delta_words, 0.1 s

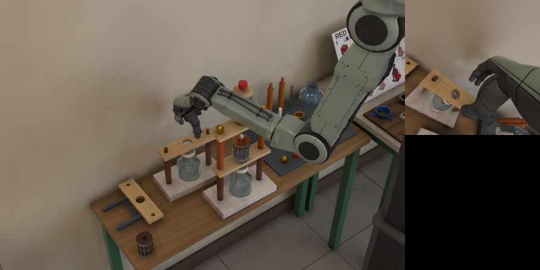R -68 1267 1402, 10 99 6, -51 0 86, 66, tips 20 13 148, 31 98 150, 9 98 150, -13 49 79. Base. Camera 1509, -2 68 73, 100 2 0

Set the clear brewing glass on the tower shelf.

R right 26 up 45 away 11 cw 3 tipleft 2 close 1t500501500i500500500m500500500r500500500 B500500500
